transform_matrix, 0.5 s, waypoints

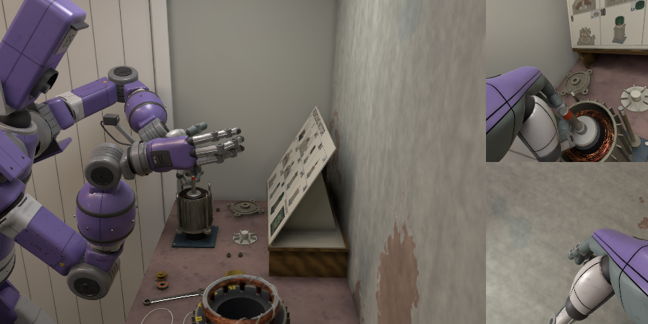R 545 -236 489, 83 53 17, 52 -85 10, 96, tips 15 -12 123, 21 106 124, 4 106 125, -13 107 122. L 475 238 174, 8 -2 -100, -66 -75 -4, 0, tips 16 -39 104, 20 -49 106, 7 -45 63, -10 -43 56. Base. Camera 525 -1099 747, 7 93 -35, 100 -8 0
right matrix: -0.199 0.518 0.832 0.545 -0.010 -0.850 0.527 -0.236 0.980 0.097 0.174 0.489; gripper: 0.096; thumb: 0.015 -0.012 0.123; index: 0.021 0.106 0.124; middle: 0.004 0.106 0.125; ring: -0.013 0.107 0.122
left matrix: 0.746 -0.661 0.083 0.475 -0.662 -0.749 -0.020 0.238 0.075 -0.040 -0.996 0.174; gripper: 0.000; thumb: 0.016 -0.039 0.104; index: 0.020 -0.049 0.106; middle: 0.007 -0.045 0.063; ring: -0.010 -0.043 0.056
base: 0.000 0.000 0.000

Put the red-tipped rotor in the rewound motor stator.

right matrix: -0.202 0.518 0.831 0.545 -0.009 -0.850 0.527 -0.237 0.979 0.099 0.177 0.489
left matrix: 0.816 -0.572 0.084 0.475 -0.573 -0.819 -0.010 0.237 0.075 -0.040 -0.996 0.170; thumb: 0.021 -0.060 0.092; index: 0.024 -0.030 0.091; ring: -0.010 -0.042 0.056
